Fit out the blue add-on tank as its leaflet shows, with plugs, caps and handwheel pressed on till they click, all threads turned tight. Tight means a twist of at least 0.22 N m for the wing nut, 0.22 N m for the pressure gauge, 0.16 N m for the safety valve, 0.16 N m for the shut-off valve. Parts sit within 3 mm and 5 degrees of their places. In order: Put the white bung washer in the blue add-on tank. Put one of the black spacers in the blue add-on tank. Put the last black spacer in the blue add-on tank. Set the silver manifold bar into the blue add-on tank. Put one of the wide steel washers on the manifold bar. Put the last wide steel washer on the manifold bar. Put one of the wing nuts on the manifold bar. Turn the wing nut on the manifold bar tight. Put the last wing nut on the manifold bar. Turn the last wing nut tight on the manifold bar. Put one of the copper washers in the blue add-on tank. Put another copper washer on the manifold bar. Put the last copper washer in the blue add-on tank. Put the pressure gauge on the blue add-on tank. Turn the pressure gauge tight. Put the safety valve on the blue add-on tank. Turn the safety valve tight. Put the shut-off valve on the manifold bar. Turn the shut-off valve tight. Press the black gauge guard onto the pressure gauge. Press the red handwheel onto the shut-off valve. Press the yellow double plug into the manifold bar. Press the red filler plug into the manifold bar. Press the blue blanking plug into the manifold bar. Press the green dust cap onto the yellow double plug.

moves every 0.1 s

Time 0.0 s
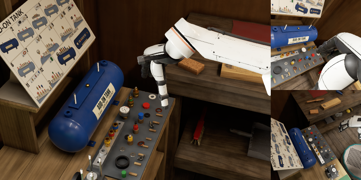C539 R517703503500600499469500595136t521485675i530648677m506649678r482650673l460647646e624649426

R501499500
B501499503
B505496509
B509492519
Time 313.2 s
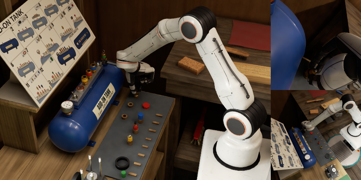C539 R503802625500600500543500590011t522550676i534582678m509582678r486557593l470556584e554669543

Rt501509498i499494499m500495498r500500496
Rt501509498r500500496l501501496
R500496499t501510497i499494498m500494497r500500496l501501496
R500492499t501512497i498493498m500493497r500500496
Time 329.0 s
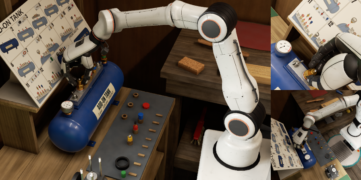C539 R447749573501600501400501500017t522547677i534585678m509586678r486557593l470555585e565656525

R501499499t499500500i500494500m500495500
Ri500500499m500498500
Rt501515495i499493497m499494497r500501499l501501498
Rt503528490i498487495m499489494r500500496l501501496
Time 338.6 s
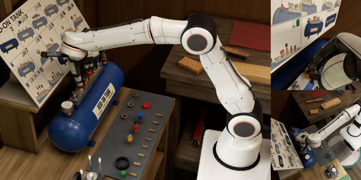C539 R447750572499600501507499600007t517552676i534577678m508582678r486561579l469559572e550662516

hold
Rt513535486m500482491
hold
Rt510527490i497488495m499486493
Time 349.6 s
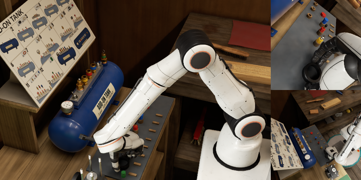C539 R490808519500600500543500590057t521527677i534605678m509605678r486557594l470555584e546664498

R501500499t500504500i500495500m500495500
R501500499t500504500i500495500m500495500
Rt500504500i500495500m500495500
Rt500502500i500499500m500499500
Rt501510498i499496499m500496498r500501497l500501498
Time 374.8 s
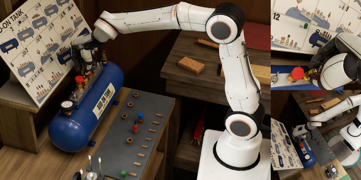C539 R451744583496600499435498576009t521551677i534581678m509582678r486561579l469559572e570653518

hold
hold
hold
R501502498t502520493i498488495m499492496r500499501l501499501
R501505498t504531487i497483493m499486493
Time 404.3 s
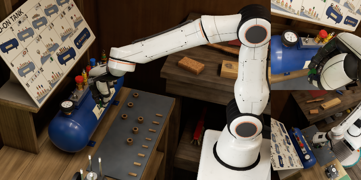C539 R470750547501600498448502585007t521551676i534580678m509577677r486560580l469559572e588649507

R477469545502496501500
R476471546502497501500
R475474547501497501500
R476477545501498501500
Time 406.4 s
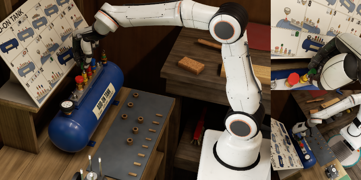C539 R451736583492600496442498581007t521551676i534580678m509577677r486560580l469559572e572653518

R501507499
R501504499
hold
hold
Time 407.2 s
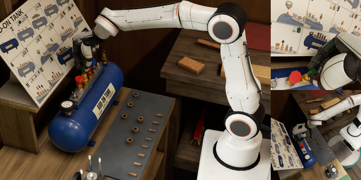C539 R451741583492600496442498581004t520552676i535579678m508576676r485561580l468559573e571653518

R501507498t505532487i496481492m499487493r500501499
R501508498i495480492m500490495
R501509499m500490496
R500512499
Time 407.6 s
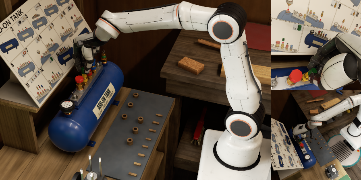C539 R451742583491600497442498581002t520553675i535579678m508574676r486561580l469559573e571653518

R500515498500500500500
R500518498t505532487i495483493m500489494
R500518498
hold
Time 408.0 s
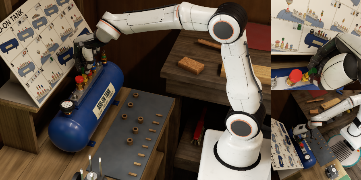C539 R451743584490599497442497581002t519552676i535579678m509572674r486561580l469559573e571653518

hold
R500509497
R500502497
R500499497
R500496497
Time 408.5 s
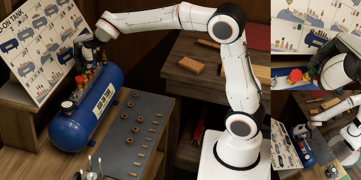C539 R451743583492600497442498581002t520553675i535579678m509573675r486561580l469559573e571653518

R499496498
hold
hold
R500498498t503516495i497491497m499494497
R500499498t500499500i500499500m500499500
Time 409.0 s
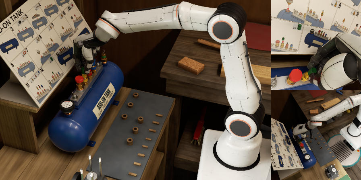C539 R451743583492600497442498581003t520552676i536580678m509573676r486561580l469559573e571653518

Ri500501500m500501500
R501497499t500499500i500502500m501502500
R501489498t500499500i500503500m500503500
R503479497t500501500i500500499m500501500
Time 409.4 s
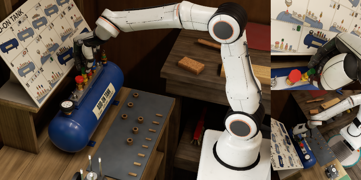C539 R451740583491600496442498581009t519550676i536583679m509576676r486561580l469559573e572653518

R515472493501500499500t501495499i499505499m500508500r500499502l500499502
R531472488501500497500t501489500i499510500m500516501r500500505l500500504
R543478484501500496500t501484501i499515501m500520502r500497508l501497507
R548484482501500495500t501482501i499517500m500520502r500499504l502496506
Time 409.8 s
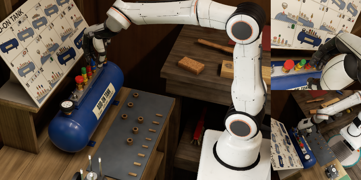C539 R466729578495600498442498581036t520537676i535595678m509594677r486559586l469557578e583650512

R543491483501500495500t501485501i499515500m500516501r500496506l501498506
R537495486501500496500t501491500r500498505l501499504
R527499490501500496500
R519501492r500500503l501500502
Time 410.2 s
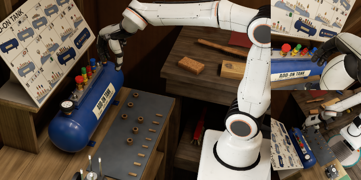C539 R480727574499600500442499581060t521526677i534607678m509607678r486557592l470555583e597649505

R510502495
Rl500500501
hold
hold
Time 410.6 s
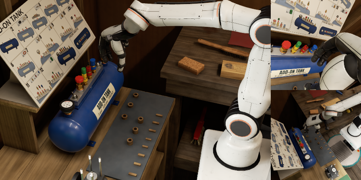C539 R482728573500600500442500581060t521525676i534607678m509607678r486557593l470555585e599649505

hold
hold
hold
hold
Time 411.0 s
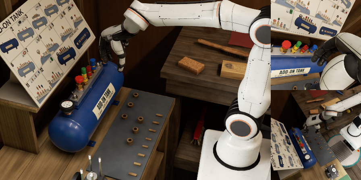C539 R482728573500600500442500581060t521525676i534607678m509607678r486557593l470555585e598649505

hold
hold
hold
hold
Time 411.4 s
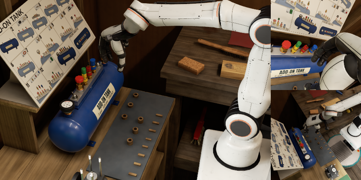C539 R482728573500600500442500581060t521525676i534607678m509607678r486557593l470555585e598649505

done
